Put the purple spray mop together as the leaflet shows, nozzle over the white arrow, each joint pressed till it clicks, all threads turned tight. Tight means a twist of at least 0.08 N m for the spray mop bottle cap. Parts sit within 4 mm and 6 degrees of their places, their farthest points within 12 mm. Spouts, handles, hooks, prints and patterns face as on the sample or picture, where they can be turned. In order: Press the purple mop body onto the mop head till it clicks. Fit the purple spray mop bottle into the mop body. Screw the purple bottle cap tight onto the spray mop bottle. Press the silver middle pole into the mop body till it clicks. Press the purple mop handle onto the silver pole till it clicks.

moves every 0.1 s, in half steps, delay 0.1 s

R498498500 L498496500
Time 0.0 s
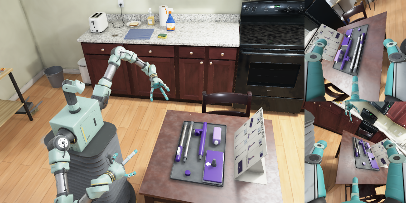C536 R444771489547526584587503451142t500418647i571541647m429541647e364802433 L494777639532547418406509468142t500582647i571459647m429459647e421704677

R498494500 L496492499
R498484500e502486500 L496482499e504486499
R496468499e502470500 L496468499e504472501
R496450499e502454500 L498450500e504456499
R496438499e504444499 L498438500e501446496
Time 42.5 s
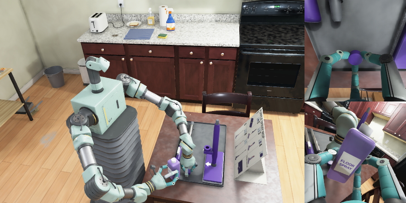C536 R507797487583500555555500417039t500451646i508514640m490513641e416745431 L527840522500600500596500528028t500523645i518487645m482489644e512763589

L503374506500486500500
L509356511500478500500
L515348517500472500500t500462473i459528457m542525458
L524346522500464502500
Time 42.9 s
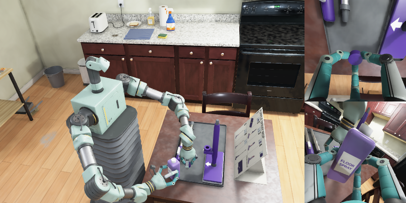C536 R507797487583500555555500417039t500451646i508514640m490513641e416745431 L528819522501600500593500537028t500523645i518487645m482489644e517751593

R500496504 L532348529500460502500
R505494510500504500500 L537350533500454502500
R512490521500510500500 L541350536500452500500
R524482542500518500500 L543350538500450500500
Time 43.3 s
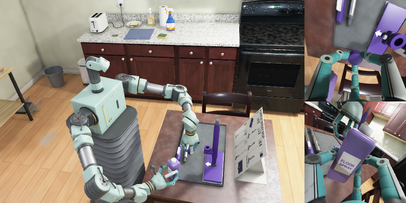C536 R507797488584500554554500416039t500451646i508514640m490513641e416746432 L534793527500600499581500558028t500523645i518487644m482489644e522735597

R535474561500526498500 L543352538500450500500
R547466579500536498500 L543364534500454502500
R554464591500542500500 L543378530502458502500i459529457
R565462604498546500500 L550394525502462500500
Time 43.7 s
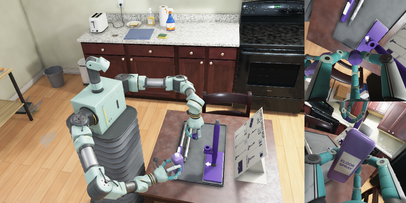C536 R514793497592498540540500408039t500451646i508514641m490513641e421753436 L541769533500600499561501579028t500523645i518487644m482489644e523720600

R572460613498552500500e606568598 L557406519500464500500
R578460619498556500500e619574627 L561422515500470500500
R581458624498558502500e619580655 L559442511500476500500
R582458616498554502500 L549462508500482498500
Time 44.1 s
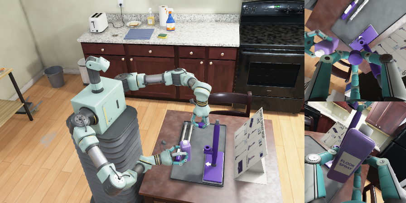C536 R527786515599498511511500401039t500450646i508514641m490513641e439765455 L551754536499600500544501590028t500523645i519488645m483489644e521710597

R581460600498548500500 L536476503500488498500
R574468575498540500500 L520486500
R564474550500530498500 L508492499
R550482529500520500500
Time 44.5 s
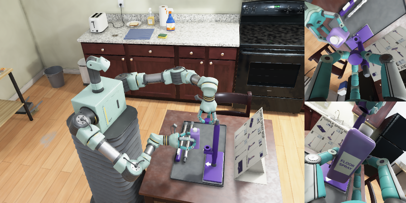C536 R541781531599499484484498401039t500450646i508514640m490513641e452773481 L558750536499600500537500593028t500523645i519488645m483489644e520707594

R535488511
R520494502
R508496497500500498500
Li459530457m541525459
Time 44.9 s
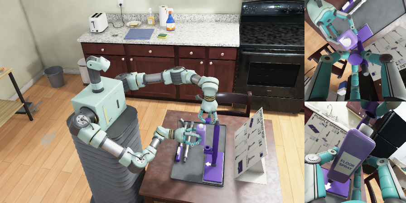C536 R548780534598499478478498402039t500450646i508514641m490513641e455773486 L558750536500600500538500593028t500523645i519488645m483489644e520707594

R498496498
hold
hold
hold
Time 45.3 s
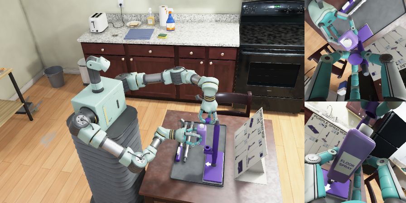C536 R548780533598499478478498402039t500450646i508514640m490513641e455772486 L558750536500600500538500593028t500523645i519488645m483489644e520707594

hold
R494496495 L494498497
hold
L492496497
L494496497
hold
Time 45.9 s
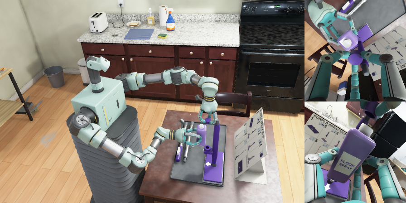C536 R548780533598499478478498402039t500450646i508514640m490513641e455772485 L558750536500600500538500593028t500523645i519488645m483489644e520707594

hold
R506498499 Lm540526460
R516500495
R533502493500502500500
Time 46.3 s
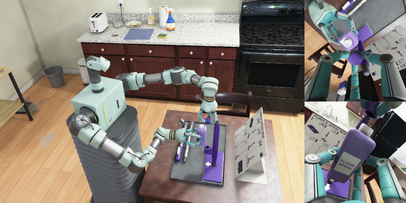C536 R549780533598499478478498402039t500450646i508514640m490513641e455772486 L558750536500600500538500593028t500523645i519488645m483489644e520707594

R543506492
R543512492
R533518493
R516520495
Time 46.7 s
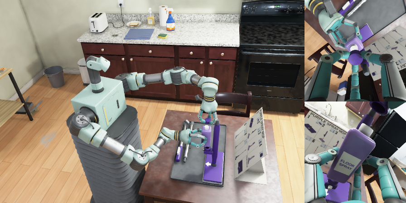C536 R556782532597499477477498403039t500450646i508514640m490513641e458770489 L558750536500600500538500593028t500523645i519488645m483489644e520707594

R504520496
R498518500
R496512500
hold
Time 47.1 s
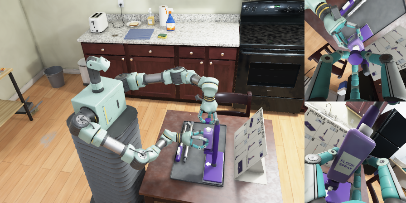C536 R557786531597499477477498403039t500450646i508514640m490513641e458771490 L558750536500600500538500593028t500523645i519488645m483489644e520707594

hold
hold
R498504498
R498510498
R496524498500502500500
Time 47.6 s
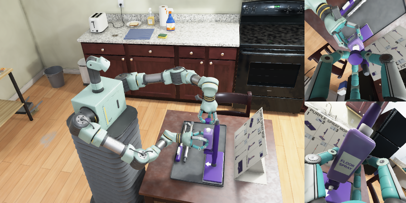C536 R558787531597499477477498403039t500450646i508514640m490513641e457771491 L558750536500600500538500593028t500523645i519488645m483489644e520707594

R496532500
R496540500 Lt500461472i459530456m540525461
R498552498
R498556498t500559473i472478470m525478472
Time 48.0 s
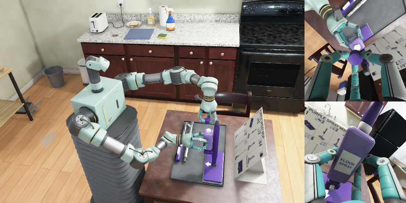C536 R557789531597496476476500403038t500449646i511512641m493512640e457773493 L557750536500600500538500593028t500523645i519489645m483489644e520707593

R498558498
R498552498
Rm517476476
hold
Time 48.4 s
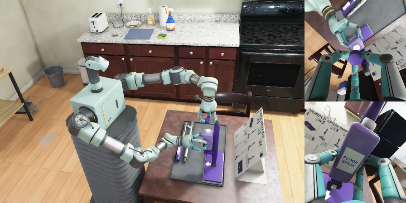C536 R558791532597495477477501403038t500452645i511515640m500515638e457773494 L557750536500600500538500593028t500523645i519489645m483489644e520707593

hold
R494540495 L502506498
R494534495 L504514498
R492524495 L506530497502500502500
R492514495 L506544497m539526462
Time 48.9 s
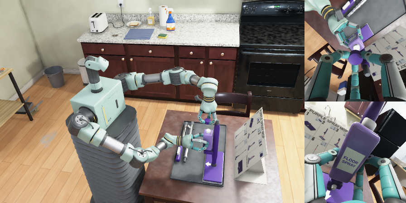C536 R558791532597496477477501403038t500452645i510515640m500515638e457773494 L558752536500600500538500593028t500523645i519489645m483489644e520708593

R492508495 L506554497504500502500
R492504495 L506552497
L502540496
L498528496502500500500
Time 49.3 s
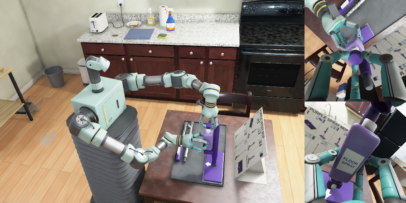C536 R558790532597498477477500403038t500453645i509516640m499516638e457773493 L560761535498600502537499593028t500523645i519489645m483489644e521714591

Ri474474473 L496512498
hold
hold
L496498500
hold
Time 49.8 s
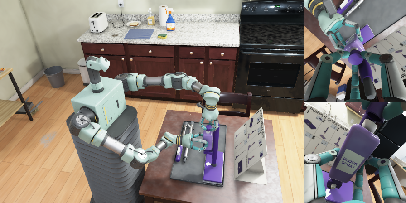C536 R558790532597498477477500403038t500453645i509516640m498516638e457773493 L560763535498600502538498593028t500523645i519489645m483489644e521715591

hold
L494502499500502500500
L492508499
L490516499498502500500
L490522499
L492522499e502526500
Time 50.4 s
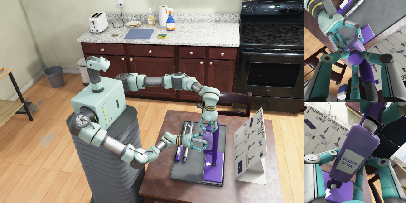C536 R558790532597498477477500403038t500453645i509516640m498516638e457773493 L559766535498600502538499592028t500523645i519489645m483489644e521717592

L496518500500508500500e501520492
L496510500500542500500e501510490
L496502500500584500500i460532455m537524465
L496502500498616502500
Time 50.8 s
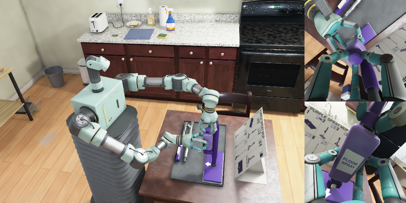C536 R558790532597498477477500403038t500453645i509516640m498516638e457772493 L559768535499600502556499583027t500524645i519488644m483490644e521718593

L496502500498620502500
L498502500500588502500
hold
L498500500500516500500
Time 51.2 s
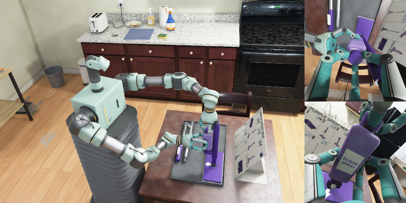C536 R558790532597498477477499403038t500453645i509516640m498516638e457772493 L559768535499600502591500541027t500524645i519488645m484490644e521716593

hold
L498500502
Lt500468480i463525467m530520476
L495502506498494500500t500488495i486511493m512508494
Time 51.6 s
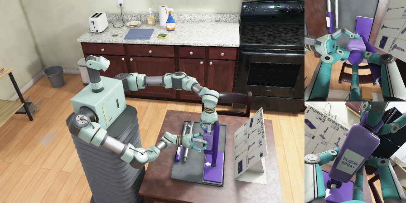C536 R558790531597498477477500403038t500453645i509516640m498516638e457772493 L559768535499600502592500539028t500524645i519488645m483490644e521716593

L491502509496488498500t500501500i500500501m500500501
L483504511498474498500t500502500i502500500m499499500
L475504508498460498500t500502500i503499500m499499500
L459504504500446500500
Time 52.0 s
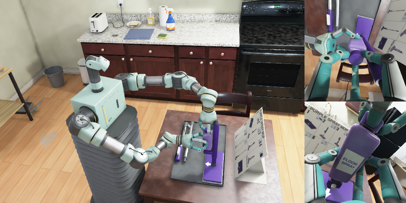C536 R557790532597498477477499403038t500453645i509516640m498516638e457773493 L557768536500600500587500550034t500528645i520488645m479488646e522717597

L450500498500442500500m502501499
L475498484500456502500m503501498
L515498471t500495499
L553496473t500496499
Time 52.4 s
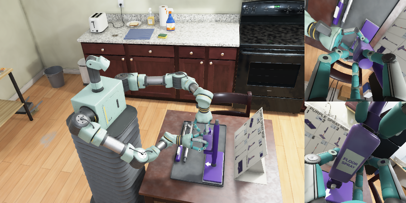C536 R558790531597498477477499403038t500453645i508516640m498516638e457772493 L553769535500600500570500572036t500531646i522487645m481489644e522719597

L566496484t500494498
R494508499 L554498505m499500501
L530496529t500494498
L496496544t500499500i495505498
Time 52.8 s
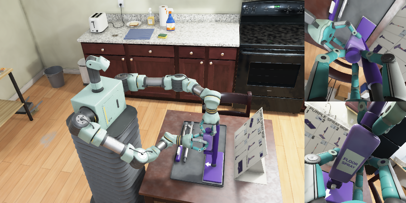C536 R558790531597498477477499403038t500453645i508516640m498516638e457772493 L562769534499600500570501571039t500525644i528479647m481488645e521717591

L466498547i492509498
L439498531t500501501i491510497
L425500513m506502498e506522543
L435502490i499500500m513503497
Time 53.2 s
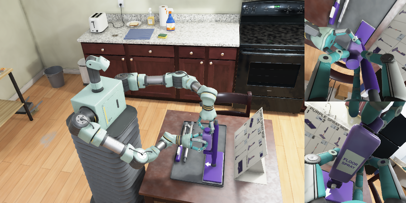C536 R557790532597498477477499403038t500453645i508516640m498516638e456773493 L555768539501600499570500571041t500525645i520489644m465487648e523719602

L460504474i501498501m520505495
L505500464i502498501m519506494
L538496457t500501500i503498500m506501497
L559496469t500503501i504498501m495496502
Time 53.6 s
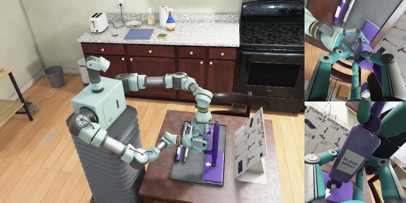C536 R558790531597498477477499403038t500454645i508517640m498517638e457773493 L553769535499600500569501572030t500527645i521487645m485490642e522720597

Rt500554475i475473472m519474475 L570496484m491496503
L556498505i502499501m491499503
L530498529
L494498546
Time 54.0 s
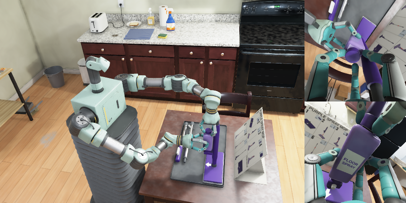C536 R558790531597498477477499403038t500454645i508517640m498517638e457773493 L562769534499600500570501571045t500528646i529479647m477486646e521718591

L462498549i494508498
L435498532i493507498
L425498511i498502499
L437502488m510501498
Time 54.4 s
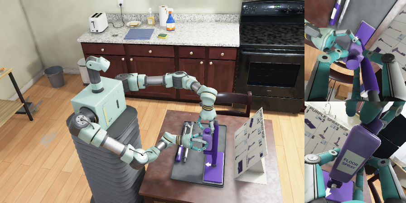C536 R557790531597498477477499403038t500454644i508517639m498517638e456773492 L555768539501600499570500571048t500528646i523487645m462486648e523719602

L462502473m516503497
L503500462i501499501m516504496
L536498459m506501499
L559498471t500501501i501499501m499499501
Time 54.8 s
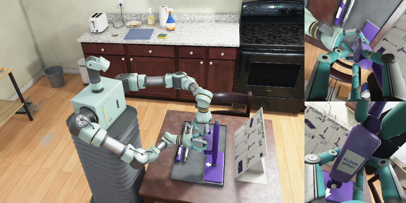C536 R558790531597498477477499403038t500454645i508517640m498517638e457773492 L553769535499600500570500572039t500530646i524486646m479487645e522719597

L568496486t500499500m496499501
L551498509t500496499m496499501
L527496531t500498499
L494498546
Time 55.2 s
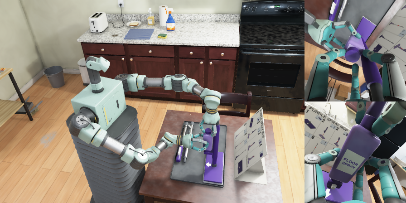C536 R558790531597498477477499403038t500453645i508517640m498516638e457773493 L562769534499600500570501571046t500529646i530479648m475486646e521718591

L464498547i494507498
L435498532i494507498
L425498511t500501500i498502499
R498508498 L435500488i501500500m508500498
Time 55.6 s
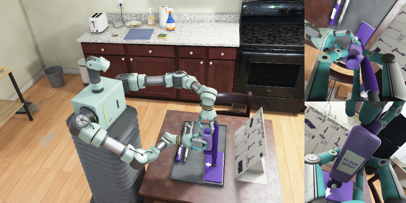C536 R557790531597498477477499403038t500454644i508517639m498517638e456773492 L555768540501600499570500572048t500529646i524487646m461489648e523719602

L459502468m516497498
L498502460m521496497
L534500461502498500500
L548498476500488500500i500499500m501500500
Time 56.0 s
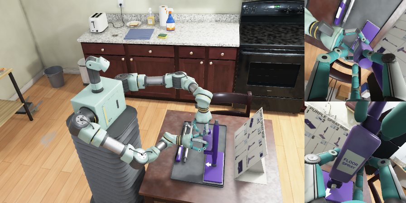C536 R558790531597498477477499403038t500454645i508517640m498517638e457773492 L553769535499600500569500572042t500531646i525486646m478485645e522719597

L545496494500474498500t500499500m497500501
L528496507498452498500t500497500
L507496515500434500500m497500501
L497496516500444500500e501516508
